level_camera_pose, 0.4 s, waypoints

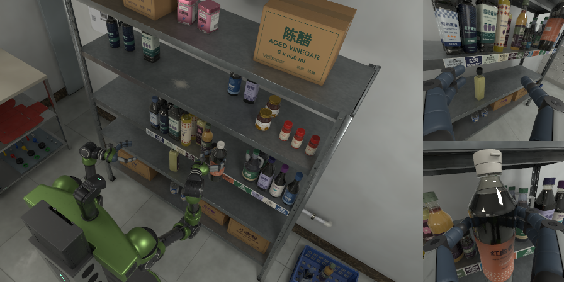R 133 1292 1061, 74 0 68, 68 0 -74, 69, tips 0 -43 144, 12 43 147, -12 42 147. L -336 1466 1213, 91 9 40, 40 0 -92, 97, tips 0 57 145, 12 -56 147, -12 -56 147. Base. Camera 2442, 6 74 67, 100 -8 0
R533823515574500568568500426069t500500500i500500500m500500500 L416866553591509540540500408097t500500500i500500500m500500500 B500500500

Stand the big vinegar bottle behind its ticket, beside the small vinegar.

R535823515576500565565500424054t500537490i500467493m500467493 L416867553591509540541500409096
